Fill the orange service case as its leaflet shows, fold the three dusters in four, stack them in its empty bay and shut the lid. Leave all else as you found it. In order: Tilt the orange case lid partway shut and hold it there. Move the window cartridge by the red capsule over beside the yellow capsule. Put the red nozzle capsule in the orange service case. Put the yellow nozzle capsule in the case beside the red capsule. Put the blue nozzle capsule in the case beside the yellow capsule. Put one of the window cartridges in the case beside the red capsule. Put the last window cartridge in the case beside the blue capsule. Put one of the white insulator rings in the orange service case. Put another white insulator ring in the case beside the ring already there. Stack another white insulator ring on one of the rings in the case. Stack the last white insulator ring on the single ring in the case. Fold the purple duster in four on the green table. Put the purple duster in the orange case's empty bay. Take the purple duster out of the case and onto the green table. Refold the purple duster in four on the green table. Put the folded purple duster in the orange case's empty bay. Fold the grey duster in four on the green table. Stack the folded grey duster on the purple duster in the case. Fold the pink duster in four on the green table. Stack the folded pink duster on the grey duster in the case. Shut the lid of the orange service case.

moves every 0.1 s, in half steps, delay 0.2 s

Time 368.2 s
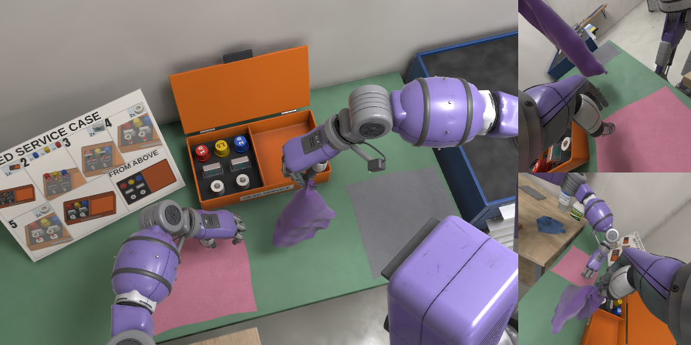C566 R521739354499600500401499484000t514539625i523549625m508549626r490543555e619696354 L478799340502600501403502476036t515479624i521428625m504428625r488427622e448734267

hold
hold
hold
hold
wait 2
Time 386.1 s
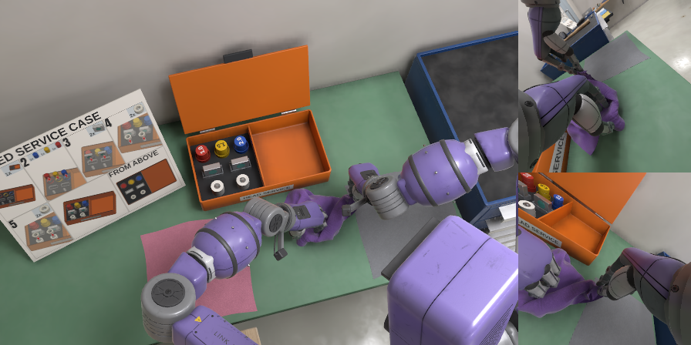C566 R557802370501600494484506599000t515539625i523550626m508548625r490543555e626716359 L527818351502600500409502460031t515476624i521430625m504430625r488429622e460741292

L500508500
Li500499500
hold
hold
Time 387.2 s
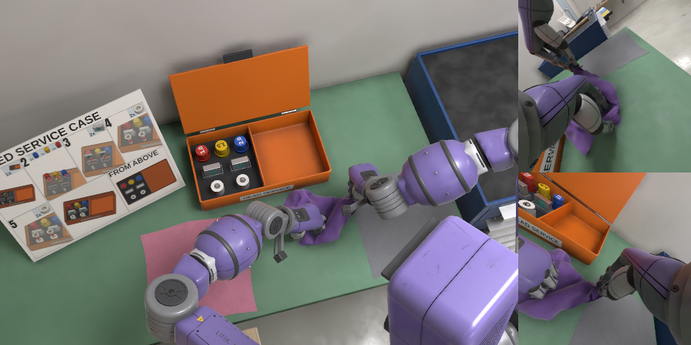C566 R557802370501600494484506599000t515539625i523550626m508548625r490543555e626716359 L528820351501600501409502460024t515474624i521435625m504434625r488435622e461742292

Lt500496500i500505500m500504500r500506499
Lt500496500i500505500m500505500r500506499
Lt500495500i500505500r500506500
Li500505500m500505500
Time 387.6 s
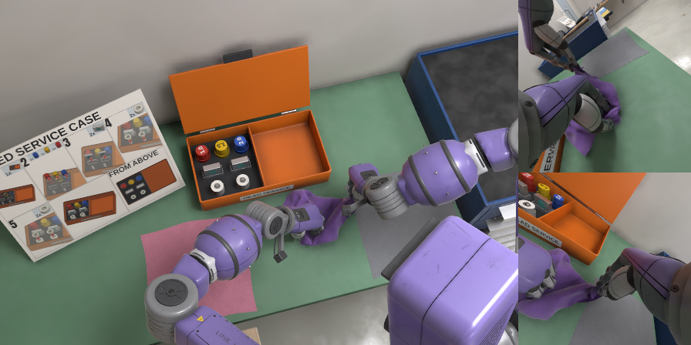C566 R557802370501600494484506599000t515539625i523550626m508548625r490543555e626716359 L528820351502600501409502460016t516471624i521440625m504439625r488442621e461742292

Lt499495500i500505500m500505500r500505500
Lt499495500i500506500m500505500r500506500
Lt500495500i500506500m500505500r500506500
Lt500493500i500506499m500505500r500505500
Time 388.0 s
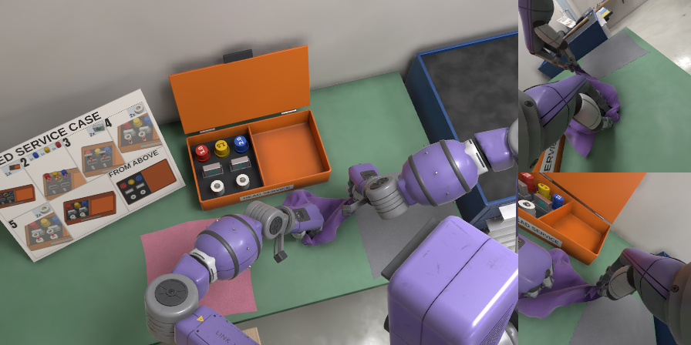C566 R557802370501600494484506599000t515539625i523550626m508548625r490543555e626716359 L528820351502600501409502460006t515467625i521446626m504445625r488449622e461742292

Lt500492499i500507498m500506500
Lt500497499m500506499
Lt500491498m500503499
Lt500486496i499506498m501504498
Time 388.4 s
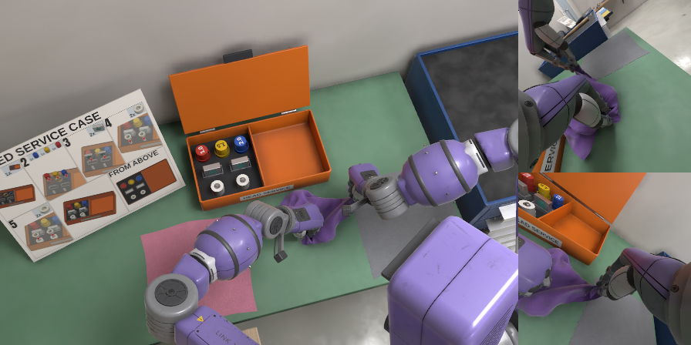C566 R557802370501600494484506599000t515539625i523550626m508548625r490543555e626716359 L528819351502600501409502460003t516467626i521450625m503448626r488453622e461741292

Lt500482495i499507497m501504497
hold
Lm500504498
hold
hold
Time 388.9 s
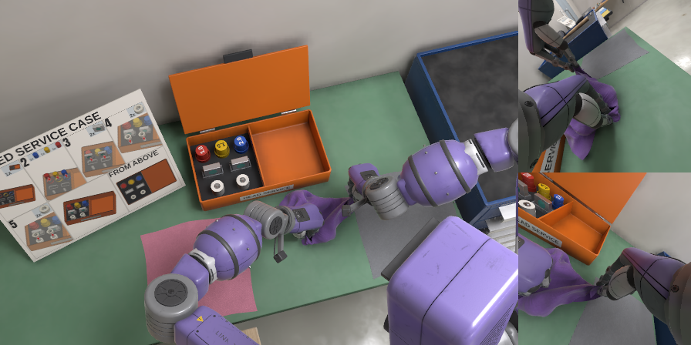C566 R557802369501600494484506599000t515539625i523550626m508548625r490543555e626716359 L527820351501600501409502460000t516464625i521450625m504449625r488453622e461741292

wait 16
R497488502 L496488498
R494476502 L492470499t501481493i499510496m501504498
R493470500 L490456503t501479492i499512495
R493472500 L490456503
R491474501 L487458502m500505497
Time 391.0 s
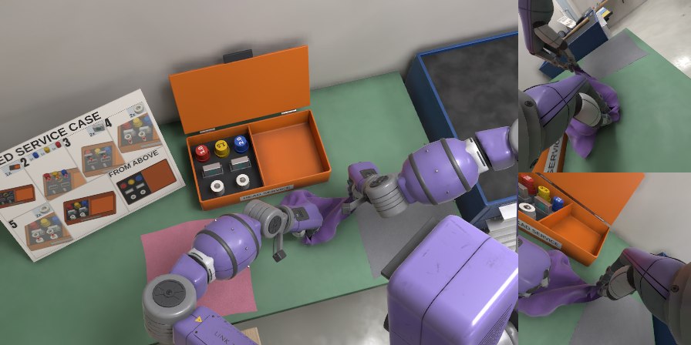C566 R556798370501600494484506599000t515539625i523550626m508548625r490543555e626714358 L526814351501600501409502459000t516463625i521450626m504449625r488453622e459739290

R490474503 L485458503499502498500e491476491
R487474502 L483458504
R487474502 L482460505500504500500m500505498
R487474502e490480497 L480460507500504500500
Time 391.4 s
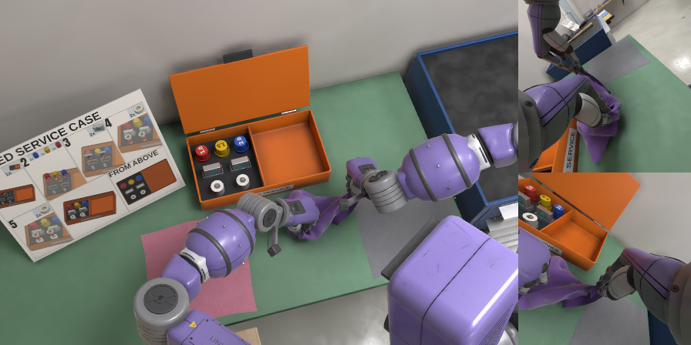C566 R554793370501600494484506599000t515539625i523550626m508548625r490543555e626711358 L524806352502600501408502460000t516463625i522450626m504449625r488453622e457734288

R488472501 L479460508500504500500
R487474499 L477462506500504500500
R487474502 L477462506500506500500
R487474502 L476462507500506500500
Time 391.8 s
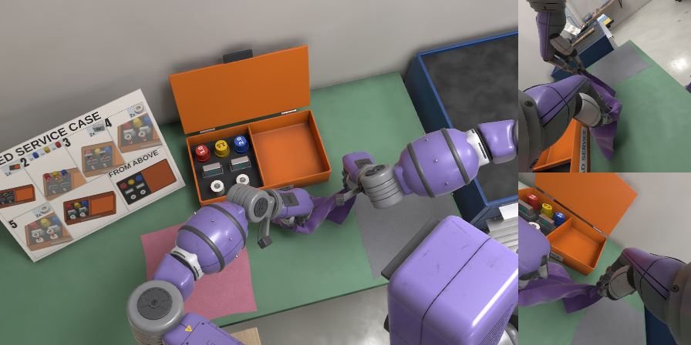C566 R552787370501600494484506599000t515539625i523550626m508548625r490543555e624707357 L519798353502600501407502463000t516463625i522450626m504449625r488453622e456731286

R487474502 L477462509500504500500
R487476502 L479464508498504501500
R487474502 L479462508498506501500
R488474501 L477462509500506500500e500482500
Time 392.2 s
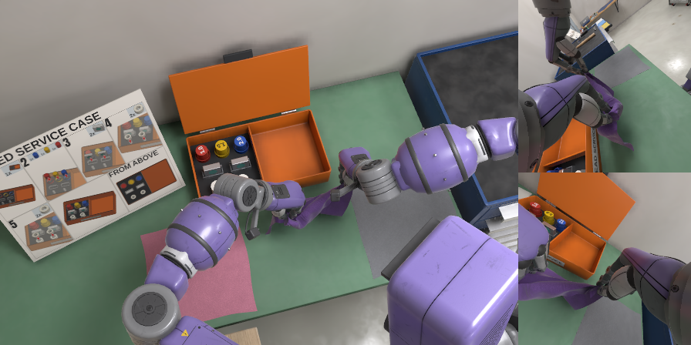C566 R549781371501600494484506599000t515539625i523550626m508548625r490543555e623705357 L514790355502600501406502466000t516463625i522450626m504449625r488453622e455729285

R488474501 L477462509500504500500e499480498
R490472503e494480495 L477462506500504500500e500482500
R490472503 L479462508500504500500
R490472503 L480460509500504500500
